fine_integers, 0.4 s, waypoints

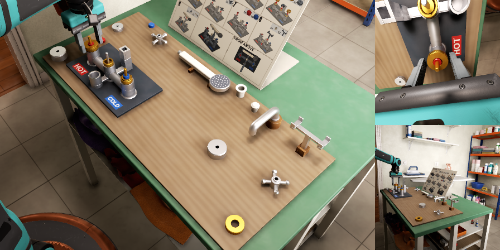R 513 358 89, 1 0 -100, -99 -13 0, 50. Camera 198 -506 790, 39 49 -78, 79 -61 1
51319,35829,8908,-23615,20699,-94,5006

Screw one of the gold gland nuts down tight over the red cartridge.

51344,35816,8870,-23809,20504,45,3106
